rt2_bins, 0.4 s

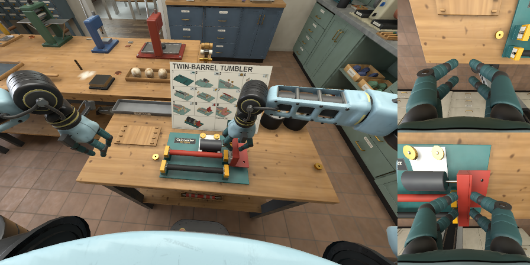R 414 -109 117, -1 -1 -100, 1 -100 1, 17, tips 19 -16 130, 19 18 130, -19 17 131, -19 -17 131. L 329 341 176, 0 0 -100, 1 -100 0, 18, tips 18 17 131, 19 -17 131, -19 -17 131, -19 18 131. Base. Camera 126 7 580, 58 4 -81, 8 -100 0

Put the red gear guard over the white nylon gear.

0 127 128 121 128 128 128 249 128 128 128 128 128 128 128 128 128 128 128 128 128 128 128 128 128 128 214 128 128 128 128 128 128 128 128 128 128 128 128 128 128 128
